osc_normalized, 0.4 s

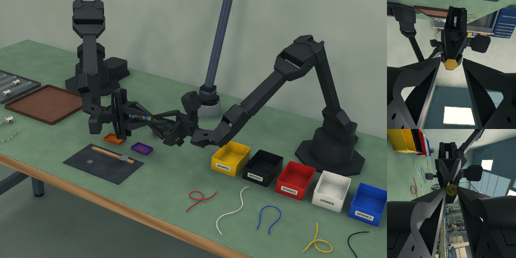R 400 4 148, -1 99 13, 0 -13 99, 17. L 398 19 150, 0 -100 -3, 100 0 -4, 35. Camera 1419 644 794, -79 -38 -49, -47 88 7

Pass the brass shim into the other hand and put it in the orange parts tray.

[0.001, 0.001, 0.002, 0.000, 0.000, 0.000, 0.57, 0.007, -0.005, 0.009, -0.002, -0.004, 0.002, 0.19]
